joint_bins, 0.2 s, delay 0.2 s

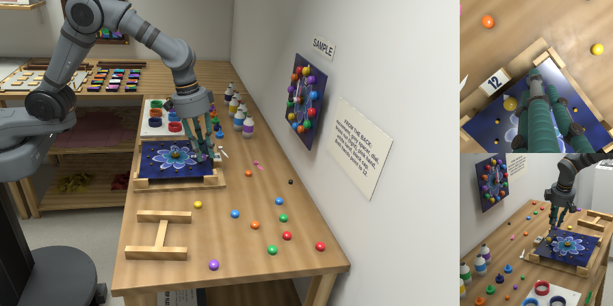R joints -9 19 24 98 -19 50 -24, 645 -71 80, 24 -11 -96, 6 -99 13, 28. Torso joints 644. Camera 551 -884 591, 18 83 -52, 98 -17 6

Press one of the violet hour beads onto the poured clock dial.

127 128 128 129 128 126 130 38 128
